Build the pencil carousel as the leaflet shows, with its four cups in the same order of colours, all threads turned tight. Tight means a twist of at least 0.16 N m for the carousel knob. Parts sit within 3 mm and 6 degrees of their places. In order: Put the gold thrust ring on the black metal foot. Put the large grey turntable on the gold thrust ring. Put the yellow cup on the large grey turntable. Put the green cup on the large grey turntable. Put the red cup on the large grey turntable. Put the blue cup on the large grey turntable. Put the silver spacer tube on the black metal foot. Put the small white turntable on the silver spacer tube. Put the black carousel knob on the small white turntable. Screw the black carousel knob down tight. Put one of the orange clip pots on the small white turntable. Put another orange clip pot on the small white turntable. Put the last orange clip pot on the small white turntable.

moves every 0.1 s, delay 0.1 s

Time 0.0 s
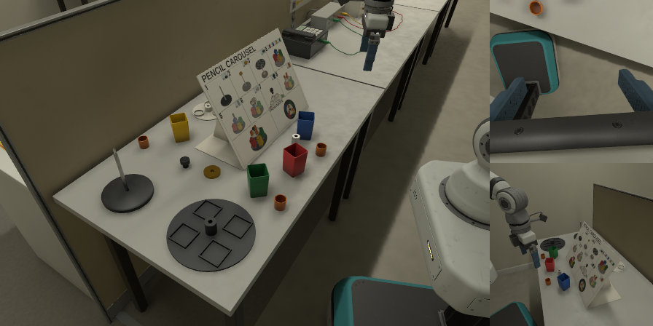C542 R582606476500600500517500599110e613502401

hold
B503500496
B511500485
B521499468
R499501501 B532499448
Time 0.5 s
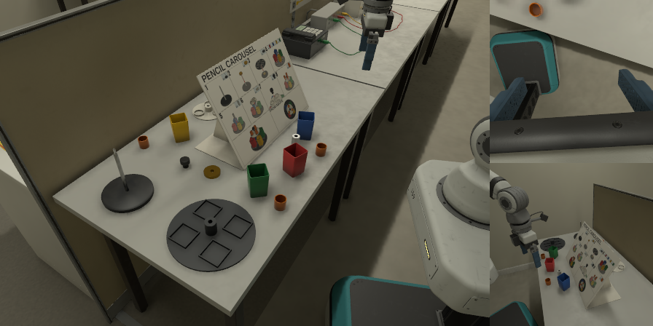C542 R581606477499600501518500598110e612502401

B541498431
B548497416
R500501501 B551496405
B552495397
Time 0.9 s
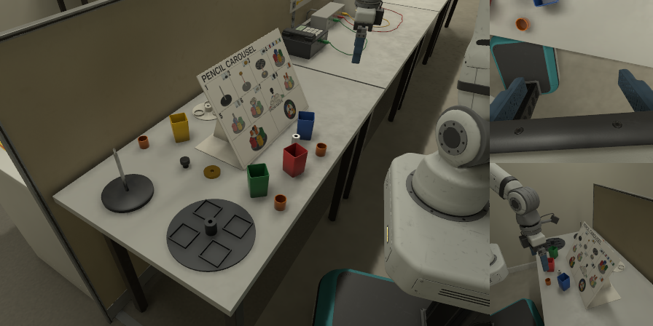C542 R579606490500600500533500595110e597502410

R501500500 B551493397
B546493404
B538492416
B530490439
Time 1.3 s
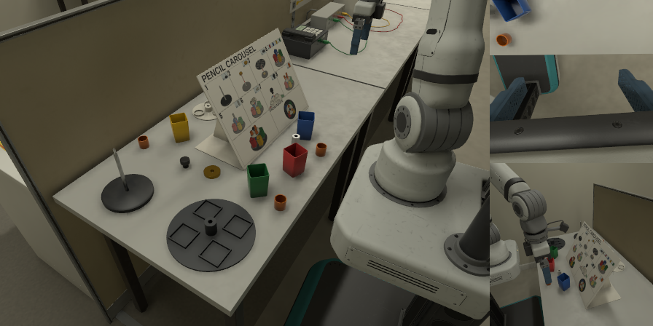C542 R585606501500600500551500586110e589502418

R500501501 B519488467
hold
R499499498
hold
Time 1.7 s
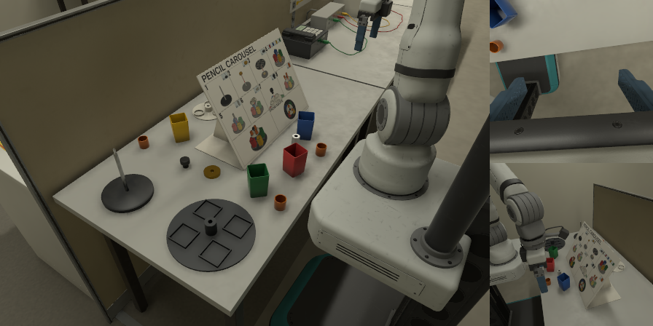C542 R590606505500600500559500581110e585502424

hold
hold
hold
hold
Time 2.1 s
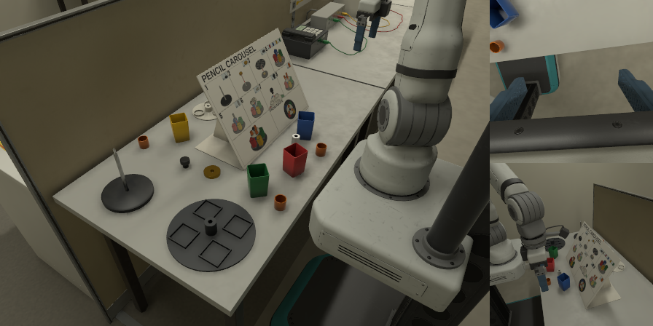C542 R589606505500600500558500581110e585502423

hold
hold
R492504493499497499466 B500500500
R483508485498493497500
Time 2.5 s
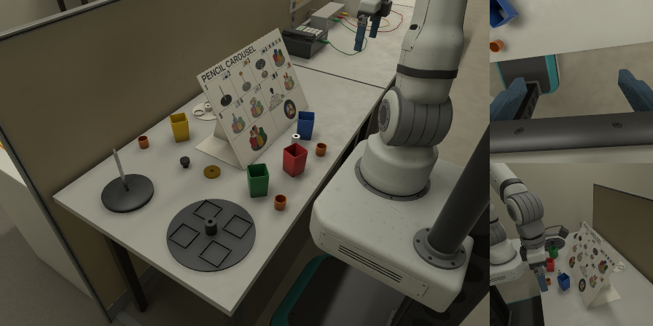C542 R588606504500600500557500582110e585501423

R472515476497488494500
R465519471496485493500
R460522467496484492500
R459522466496483492500
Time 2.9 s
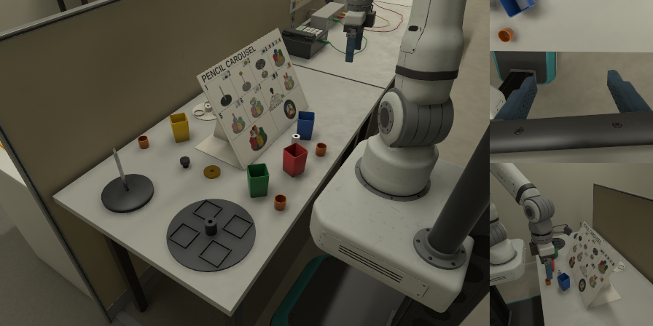C542 R577612495508600497543499590079e582501421

R459522465497483492500
R459521465497483492500
R460519464497483492500
R460518464498483491500
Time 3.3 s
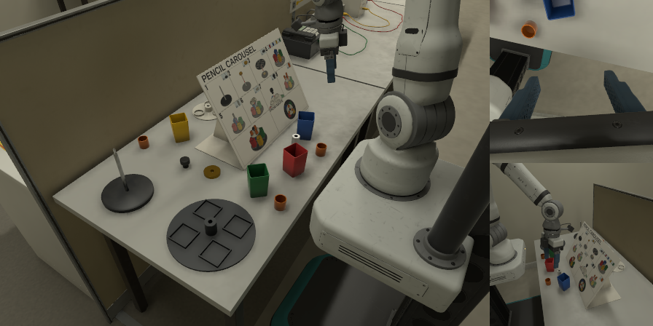C542 R560621480522598496521499598076e575501419

R460516464499483491500
R459514463499483491500
R459511462500483492500
R460509461500483492500
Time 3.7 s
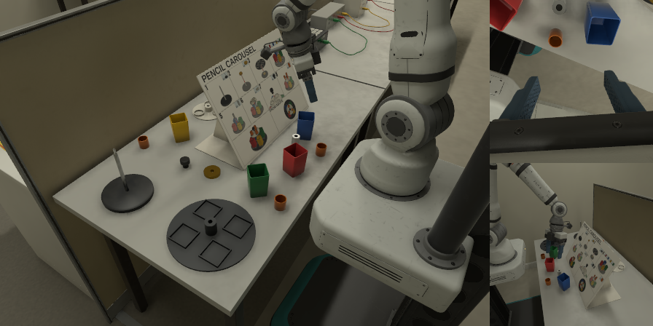C542 R544627465535594502496499600076e565502418

R460507460501483492500
R460506460501483491500
R459505461502484491500
R458505462502484492500
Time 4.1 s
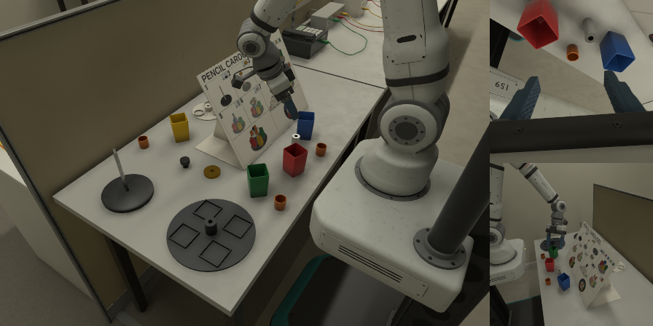C542 R528630449545588514472499596076e553504414

R456506464503483492500
R454508466503483492500
R452513471504483492500
R451518476504483492500
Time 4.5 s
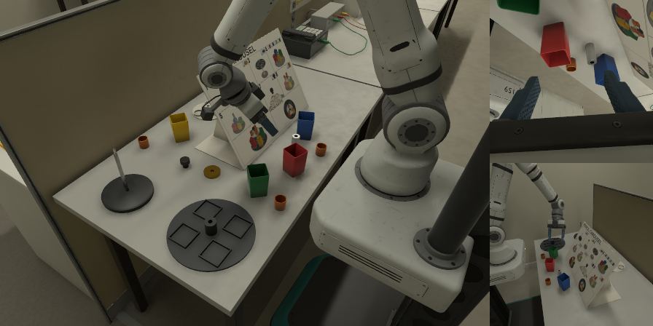C542 R510633435550582529450499587076e538509406

R450524483505483493500
R450529490505484494500
R452534498505485494500
R454538505504486495500
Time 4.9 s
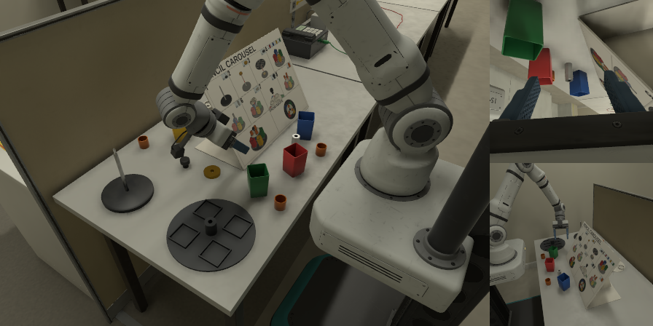C542 R490643428549574546431500573076e518522399

R458540510504488496500
R463538513504490497500
R472531512503493498500
R481522510502495499500
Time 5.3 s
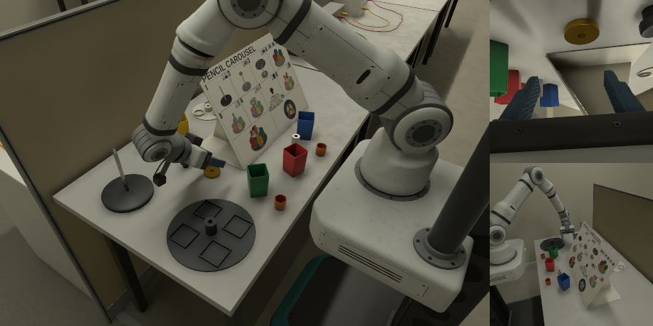C542 R473659432545567559420501560076e499543396

R490512507
hold
hold
hold
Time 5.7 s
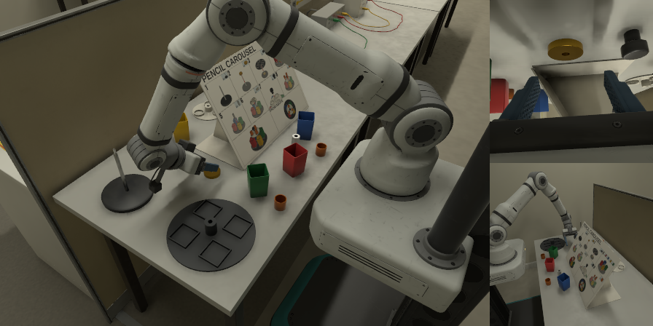C542 R470662434544567560419500559076e497546397

R505506503500499501500
R510514507
R512521509
R511523510
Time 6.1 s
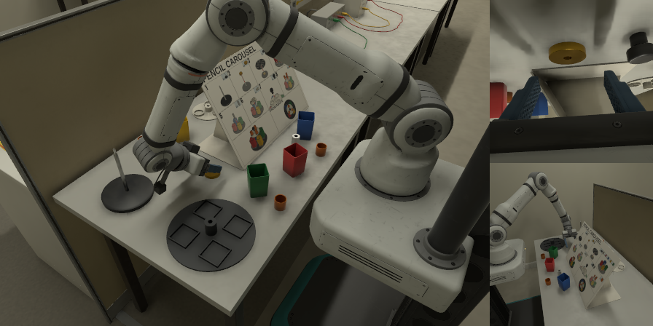C542 R473666435543567561419500558076e497547398

R508521508
R506517506
R503510503
hold
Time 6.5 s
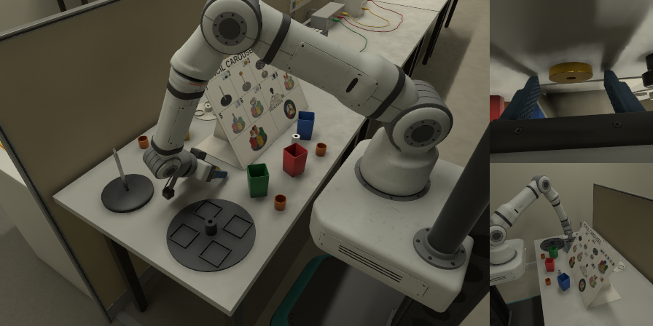C542 R476674438543567560419500558076e495552400

hold
hold
R500501501500500500468
hold
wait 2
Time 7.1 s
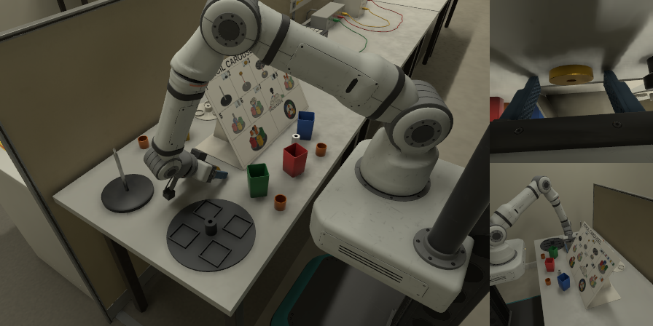C542 R476674438543567561419500558071e494552400

hold
hold
R500499500
R500491500
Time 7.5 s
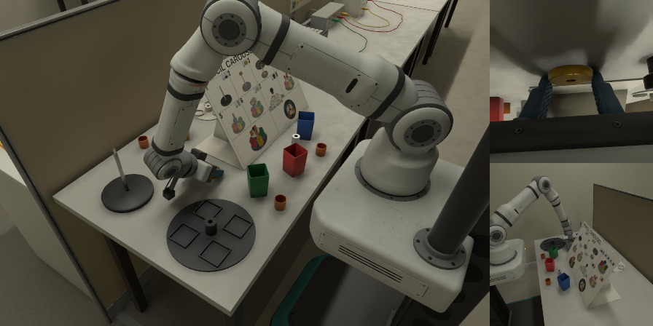C542 R476674439543567561419500558046e494552400

R497480500500500500497
R488469496500499500500
R478463492500498500500
R468462489500497500500
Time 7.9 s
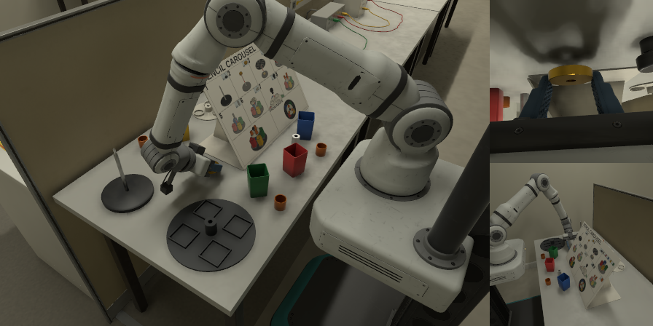C542 R473665438542567561418500557046e498546399

R463463488500496500500
R461466487500496500500
R459466487501495500500
R458468486501495500500
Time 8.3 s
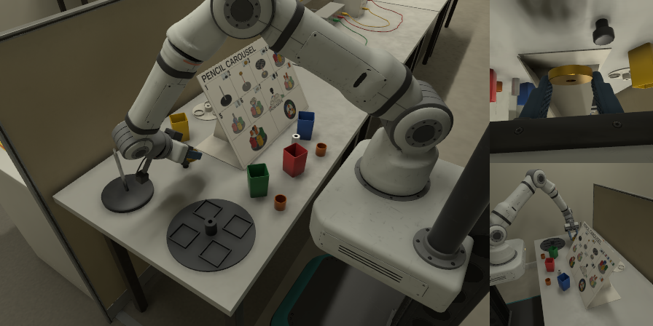C542 R458650433539567563415500553046e499543395

R457469486500494500500
R457471486500493500500
R457471487500492500500
R458473487500493500500
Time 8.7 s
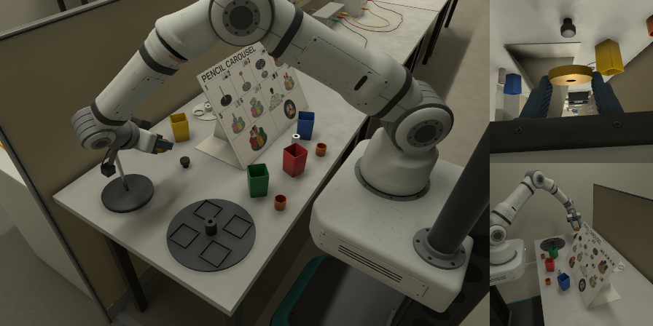C542 R443639428534567566411500546046e498545392

R461475487500494500500
R470480490501495501500
R480486494
R490493497
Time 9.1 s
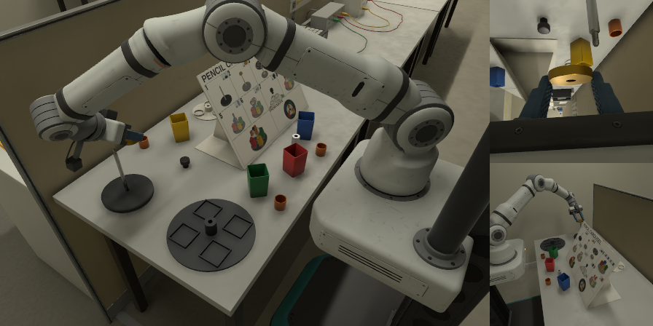C542 R426629422528567569407499538046e495551388

R496498499500499500500
hold
hold
hold
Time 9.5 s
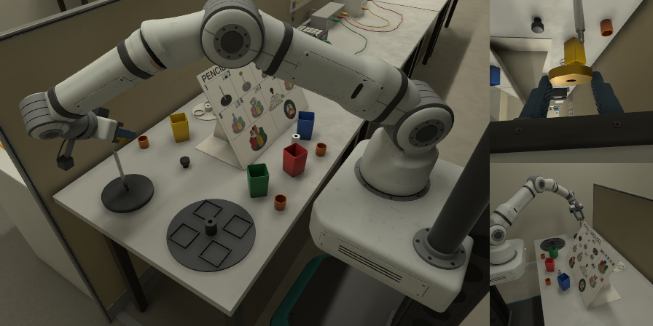C542 R425628422527567569407499537046e494552388

R493503495
R487506490
R485509488
R488510491
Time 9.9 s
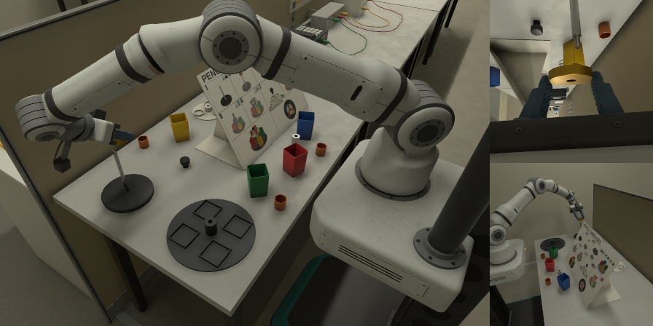C542 R422629420527567569407499537046e493555387

R494510495
R498511498
R500510500
R500510500
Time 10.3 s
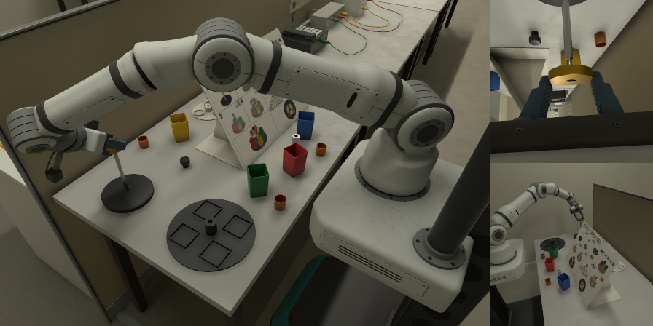C542 R419633417527567569407499537046e490562385

R500510500
R500511499
R501514500
R500518500
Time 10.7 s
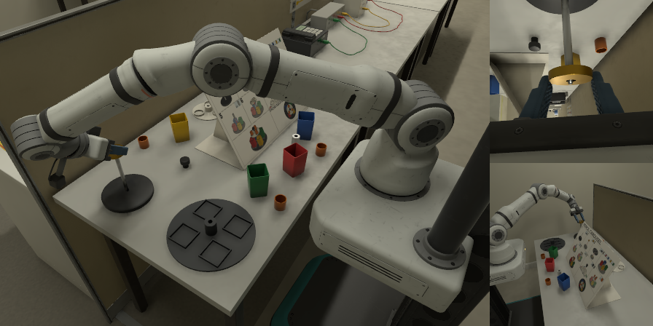C542 R419637417527567569407499537046e489564385

R500523500
R500526500
R500528500
R500528500
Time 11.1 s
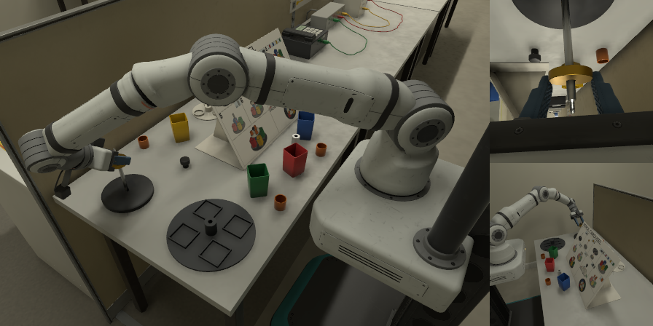C542 R419647418527567569407499537046e487571385

R500528500
R500528500
R500528500
R500527500
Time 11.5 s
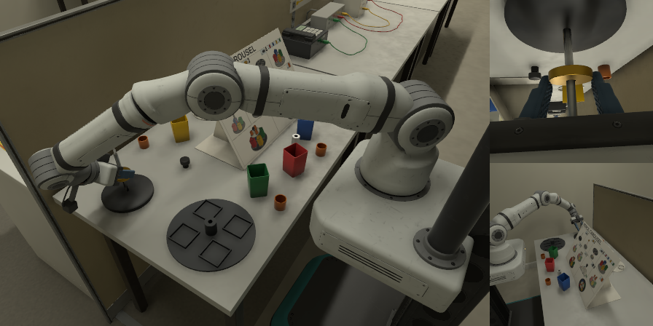C542 R419658418527567569407499537046e486576385

R500524500
R500519500
R500514500
R500509500
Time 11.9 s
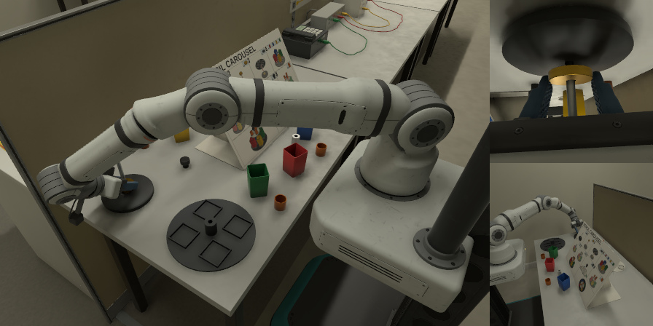C542 R419667418527567569407499537046e485584385

R500505500
hold
hold
R500501500500500500516
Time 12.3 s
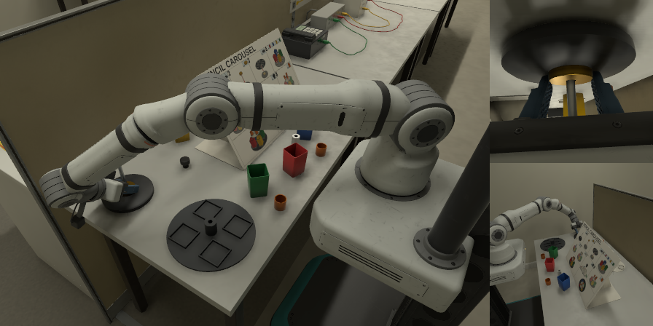C542 R419670418527567569407499537046e484586385

hold
hold
hold
hold
hold
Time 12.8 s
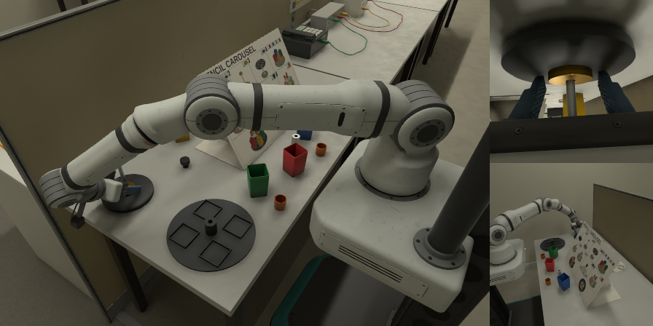C542 R419670418527567569407499537062e484586385

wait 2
R498493493
R496484485
R499476475499502501500
R507475470497503501500
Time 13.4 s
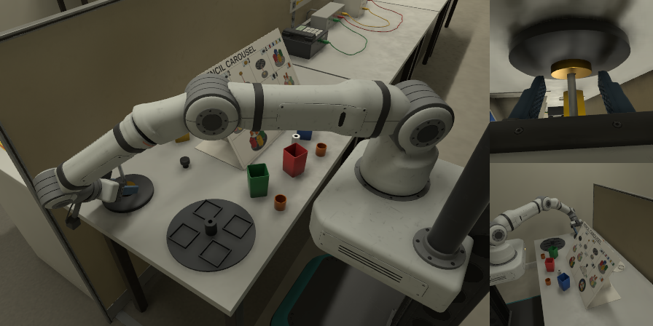C542 R418666414527567569407499537062e485585383

R522480466495505502500
R536486464494506503500
R547491467494506503500
R551494471495505502500
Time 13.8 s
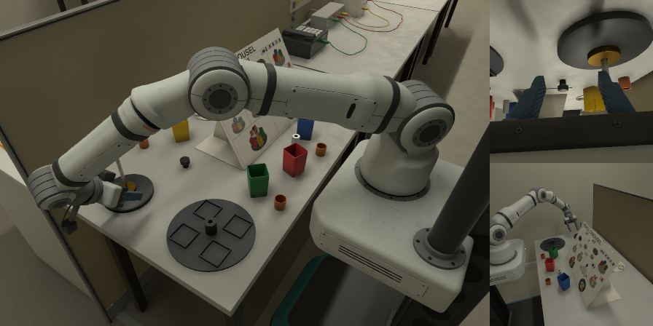C542 R428658400529572562410499543062e488571378

R554496475495506501500
R555498476494507502500
R556498477492509504500
R555499477491510505500
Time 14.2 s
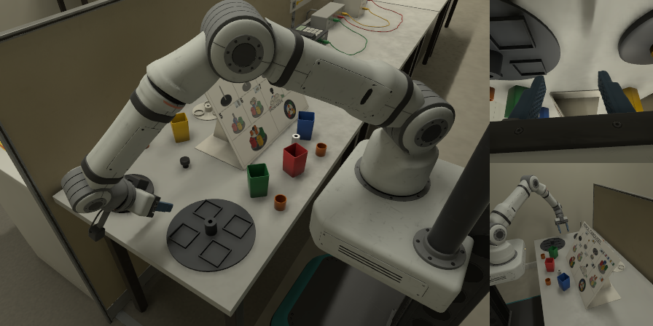C542 R449657390531578555414499550062e497551374

R553499478491510505500
R549500480492508504500
R540499485495506503500
R528499490497504502500
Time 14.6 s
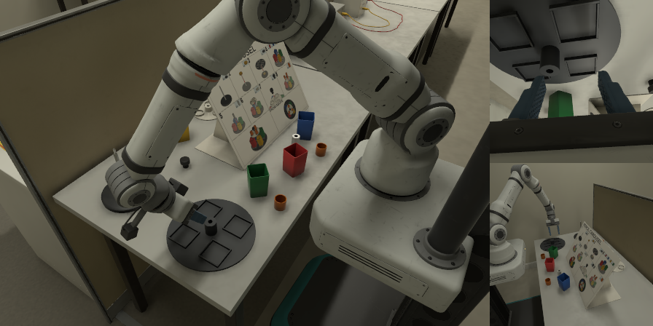C542 R470657381531585542420500560062e507536373

R514500495
hold
hold
R500500500
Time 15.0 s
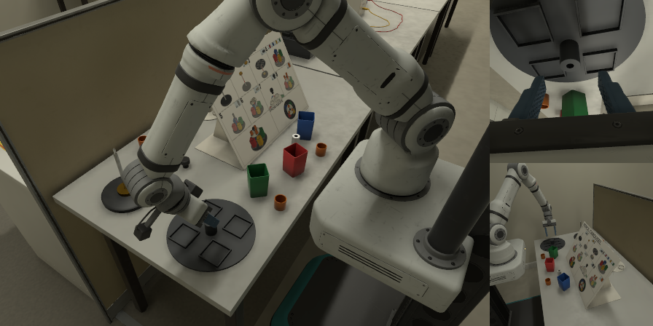C542 R475656379531586540422500562062e511532373

hold
R501505501499500500494
R503514503
R505523504
R505527505
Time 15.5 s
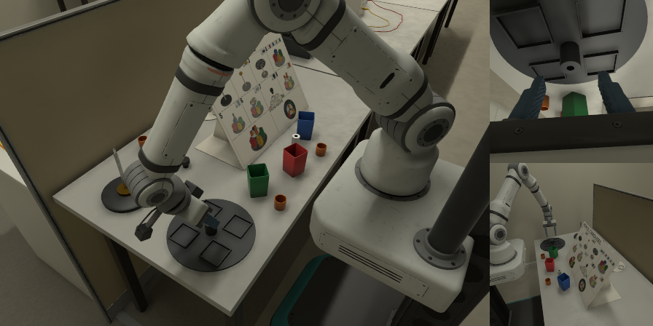C542 R476659380531587539422500562059e510533373

R504525505
R504521505
R503514503
R502507501
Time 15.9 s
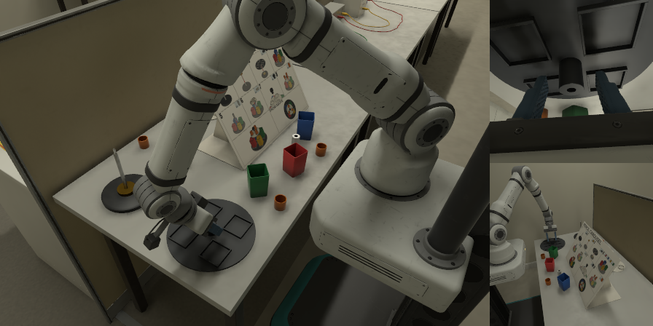C542 R478669382531587539422500562056e505539372

hold
R500500500
hold
R500500500500500500467
hold
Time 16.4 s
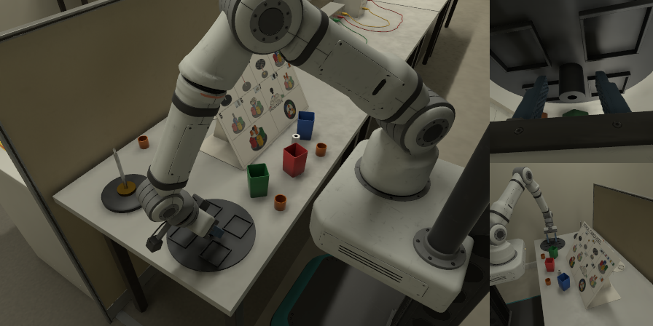C542 R478670382531587539422500562055e505539372

hold
hold
hold
hold
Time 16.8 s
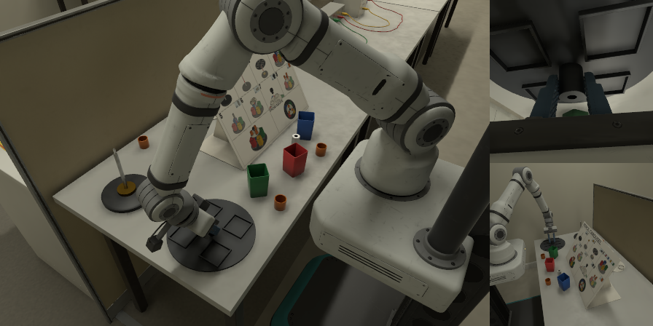C542 R478670382531587539422500562030e505539372

R500498500
R499489501
R497478502500500500490
R490465508
R482457514
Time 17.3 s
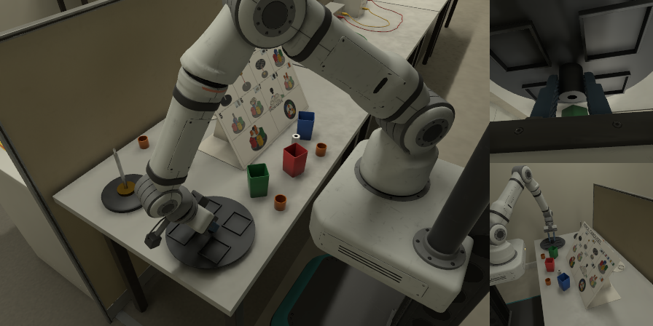C542 R477665383531587539422500562029e508534374

R475453520
R471454521
R468456521
R466457520
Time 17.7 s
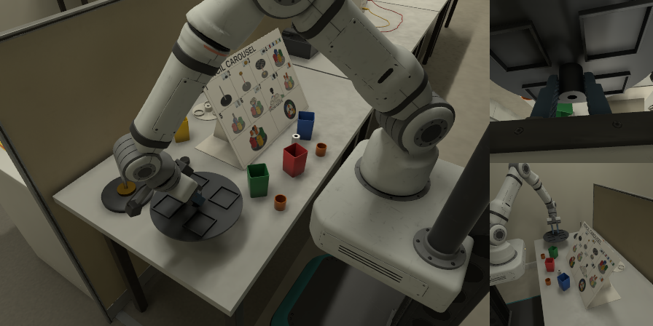C542 R469648389531587538422500562029e512529380

R464459520
R461462519
R457468520501499500500
R454474521
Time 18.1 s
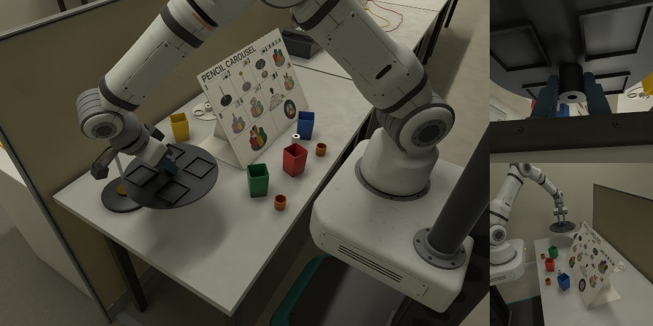C542 R454632397531587538422500562029e512528385

R451483524
R450492526
R451501527500499500500
R454506525
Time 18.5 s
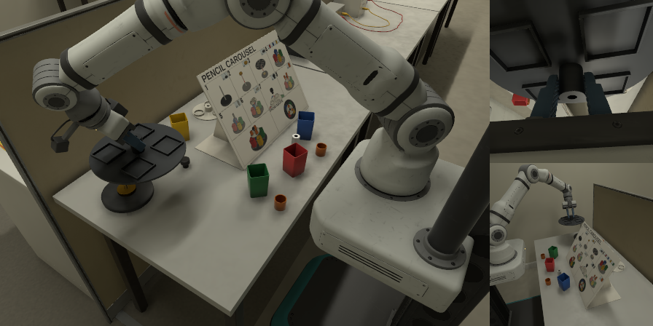C542 R432624408531587539421501562029e499543391

R464506519
R475505513500499501500
R488502506
R496500502
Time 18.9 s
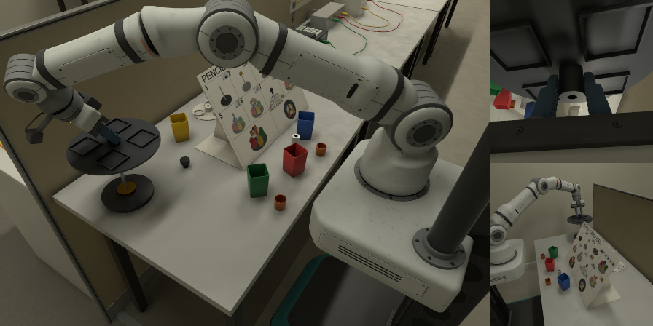C542 R419626415531587539421501561029e492556393

hold
hold
hold
R500504499
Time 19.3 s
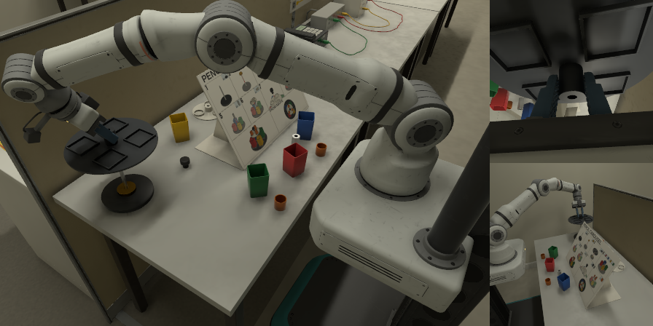C542 R418626416530587539420500561029e492557394

R500509499501500500500
R500512499
R500510499
R501510499
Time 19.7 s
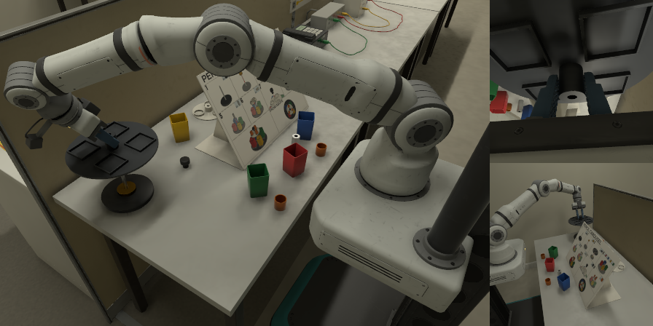C542 R418630415530587540420500561029e491558393

R501510500
R500511500
R500512500
R500517500
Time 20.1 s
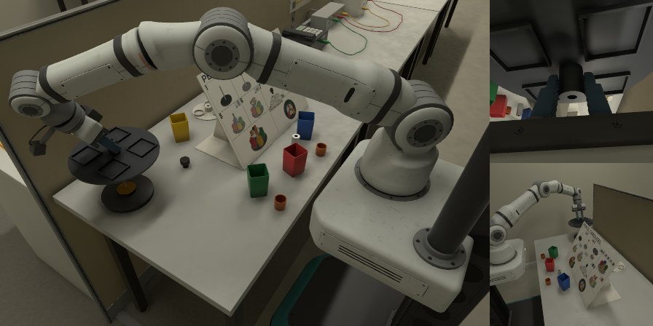C542 R418635415530587540420500561029e490560393

R500523500
R500527500
R501528500
R501528500
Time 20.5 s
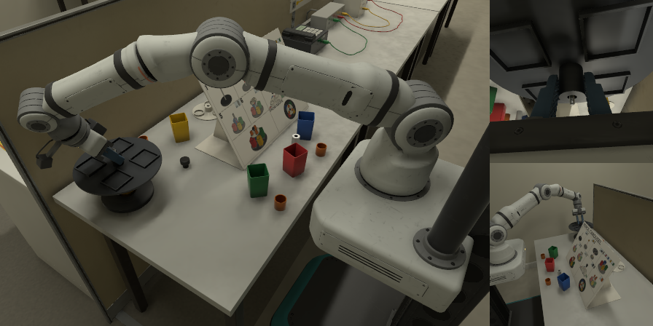C542 R418646415530587540421500561029e489565393

R501528500
R500529500
R500527500
R500524499
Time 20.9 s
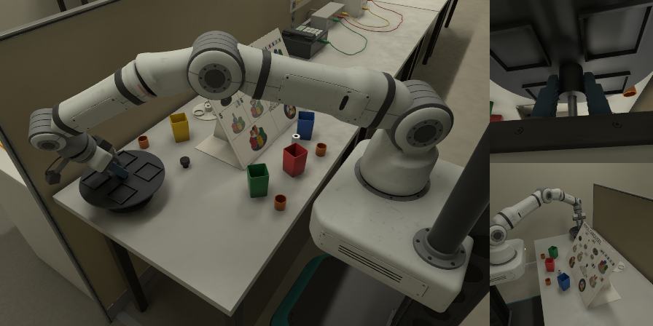C542 R418656415530587540421500561029e487570393

R500519499
R500513500
R500509500
R501505500
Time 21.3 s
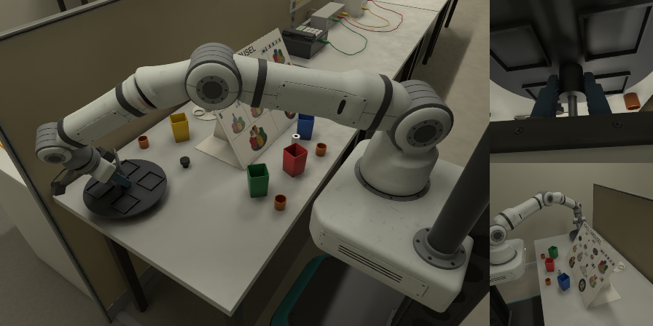C542 R418664415530587540421500561029e486575393

hold
hold
R501502500500500500513
hold
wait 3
